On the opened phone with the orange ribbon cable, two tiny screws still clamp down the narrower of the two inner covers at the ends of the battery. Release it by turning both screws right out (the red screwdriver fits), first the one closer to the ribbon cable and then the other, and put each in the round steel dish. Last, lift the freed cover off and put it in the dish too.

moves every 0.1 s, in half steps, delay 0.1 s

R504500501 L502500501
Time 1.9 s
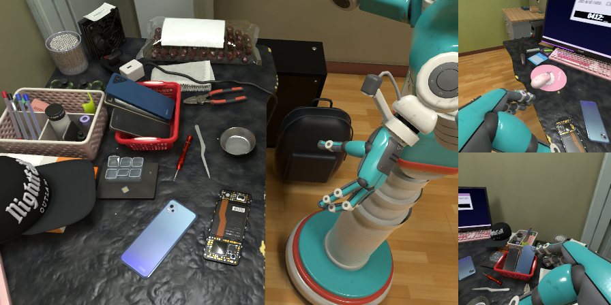C553 R512579426483561423402495517063t510492581i514569582m503570583r492570580l481569568e570600455 L528588315430567526505469595063t510508581i514431582m503430583r492430580l481431568e591573290

hold
R503498499 L501502509506504500500
R503498499 L496508522515510499500
L490514537524514498500e482504497
L486518553535518498500e477504498
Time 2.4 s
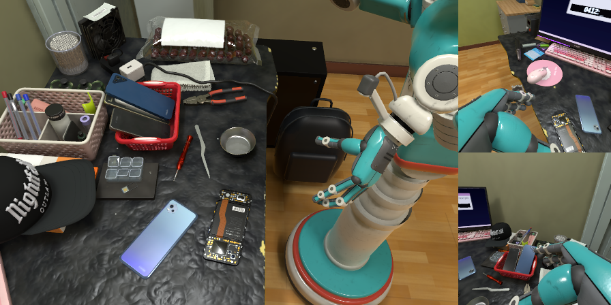C553 R512579426484561423402495517063t510492581i514569582m503570583r492570580l481569568e570600455 L526590319433564536510459591063t510508581i514431582m503430583r492430580l481431568e589573290

L487518568546522498500e474508496
L490518584557526496500e470514495
L493512596567528493500e465516495
L497502604579526489500e460518498
L502490608590524483500e456524498
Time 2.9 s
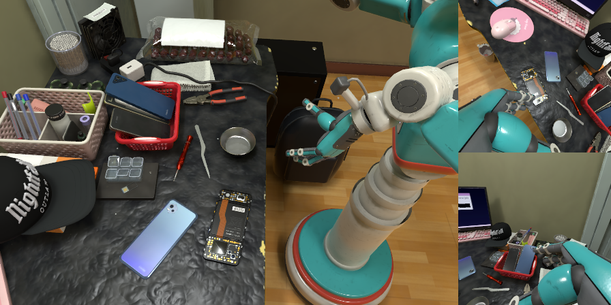C553 R512579426484561423402495517063t510492581i514569582m503570583r492570580l481569568e570600455 L524593343448534579523417551063t510508581i514431582m503430583r492430580l481431568e582577289

L507476605598520478500e455528500
L508460597606514470500e452532503
L504446585611508461500e448532508
L493438568615500452500
L478438545616494442500
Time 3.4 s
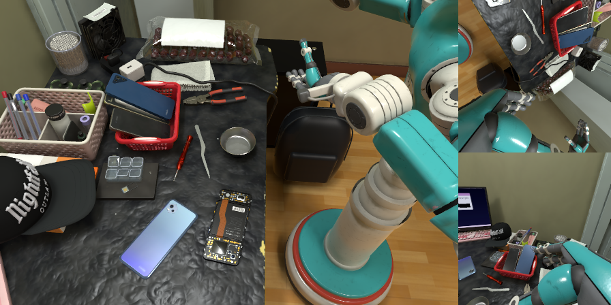C553 R512579426484561423402495517063t510492581i514569582m503570583r492570580l481569568e570600455 L523578369452457577491416447063t510508581i514431582m503430583r492430580l481431568e570584290

L464444523616488433500
L450454502615482424500
L438472487614480413500
L433494474613480406500
L433520468612478403500
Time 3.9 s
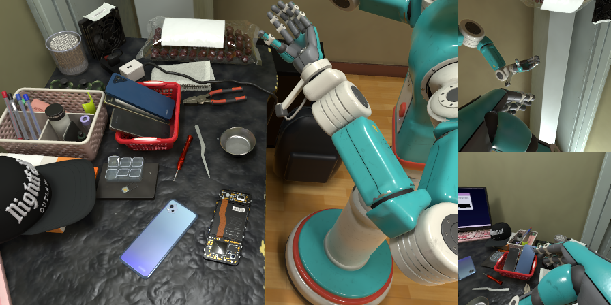C553 R512579426484561423402495517063t510492581i514569582m503570583r492570580l481569568e570600455 L508571366411459518476509403063t510508581i514431582m503430583r492430580l481431568e558595295

L437548468605476403500e464544533
L449572470598472407500e468542533
L464590476588468409500e471542536
L479602481578466412500e478544536
L496606488568464417500e482540536
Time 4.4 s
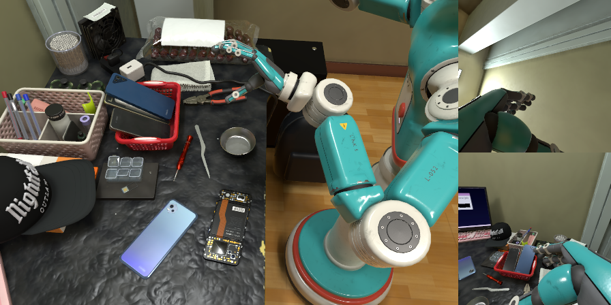C553 R512579426484561423402495517063t510492581i514569582m503570583r492570580l481569568e570600455 L495596358414550491549575456063t510508581i514431582m503430583r492430580l481431568e550607303

L514602492556462425500e485538535
L525594497545462432500e487534534
L532582499534466438500e490530532
L537570499524470447500e493526529
L539556500519472456500e495522524
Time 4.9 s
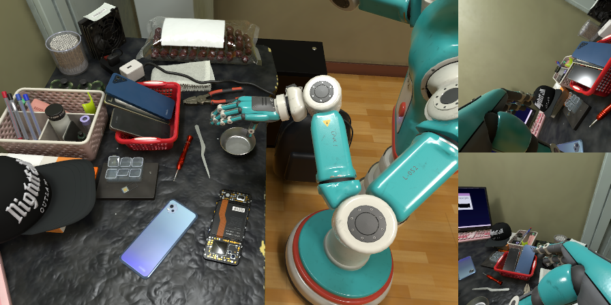C553 R512579426484561423402495517063t510492581i514569582m503570583r492570580l481569568e570600455 L503620358458591495591542501063t510508581i514431582m503430583r492430580l481431568e548615311

L534542500514476464500
L528532500508482473500
L522520500503490482500
L513508501501494492500
L504502500501498498500
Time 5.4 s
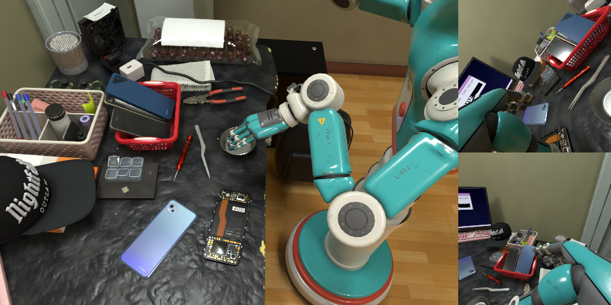C553 R512579426484561423402495517063t510492581i514569582m503570583r492570580l481569568e570600455 L509627358476597496596524515063t510508581i514431582m503430583r492430580l481431568e548619315

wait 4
L503498499
L504498500
L504498500
hold
L503498499
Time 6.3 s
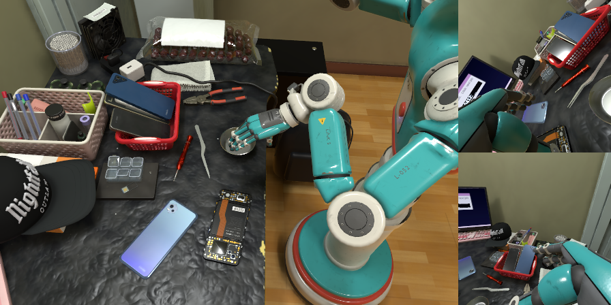C553 R512579426484561423402495517063t510492581i514569582m503570583r492570580l481569568e570600455 L509627358476597496596524514063t510508581i514431582m503430583r492430580l481431568e548619315

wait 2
Lr500502500
Li501500500m501500500r500515499l501508503
Lr501538487l503529502
Li502500500m501500500r501540471l505542487
Lm501500500r501528467l504534471
Ll502517472
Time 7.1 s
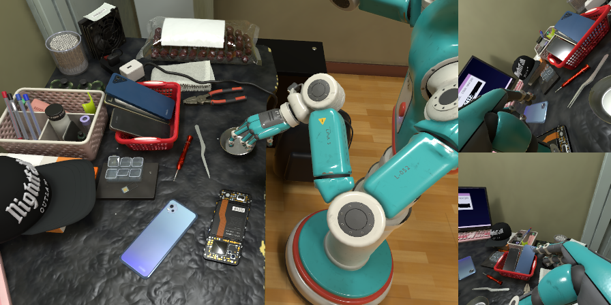C553 R512579426484561423402495517063t510492581i514569582m503570583r492570580l481569568e570600455 L509627358476597496596524514063t510508581i516431582m504430583r493474551l486475551e548619315

Ll500502483
Ll500499494
Lt502491501i498505501m498506500r500499497l501500499
Lt503481501
Lt503473501m499505500
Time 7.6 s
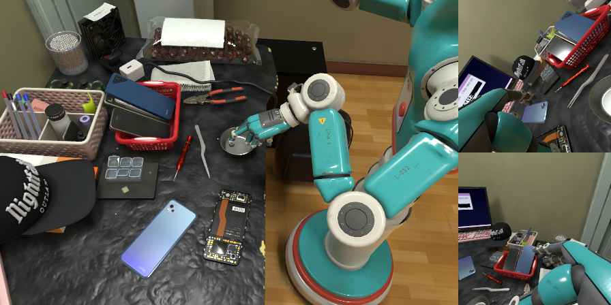C553 R512579426484561423402495517063t510492581i514569582m503570583r492570580l481569568e570600455 L509627358476597496596524514056t511500583i515434583m503434583r493474545l486475541e548619315

Lt503466496i499502500
Lt503470494
hold
hold
hold
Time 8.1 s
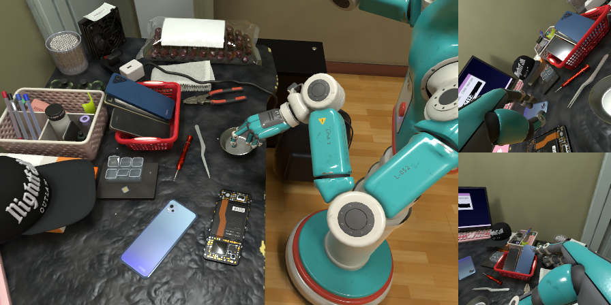C553 R512579426484561423402495517063t510492581i514569582m503570583r492570580l481569568e570600455 L509627358476597496596524514016t515462577i514436583m503436583r493473544l486475542e548619315

hold
hold
L492506503499504502500
L482514508500512504500
L464526516502520507500
L449538521500528511500
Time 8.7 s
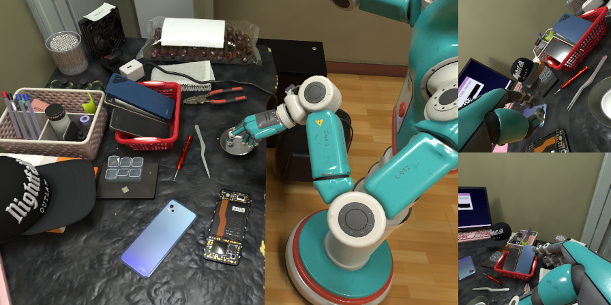C553 R512579426484561423402495517063t510492581i514569582m503570583r492570580l481569568e570600455 L504630360473596499596527507016t515462577i514436583m503436583r493473544l486475542e549619314

L439546526499532513500
L436548527499534513500
L441546525502530511500
L449544521501522509500
L458540514500512506500
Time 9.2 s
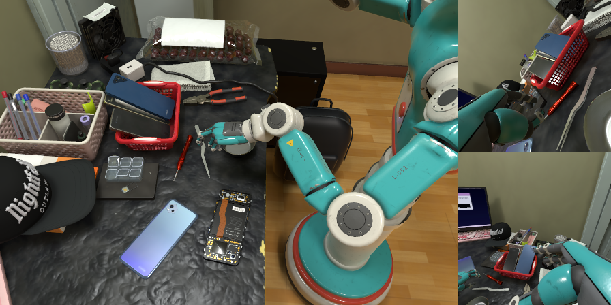C553 R512579426484561423402495517063t510492581i514569582m503570583r492570580l481569568e570600455 L488642367465593507591536481016t515462577i514436583m503436583r493473544l486475542e549622317

L469536509
L478526507502502501500
L488516504
hold
hold
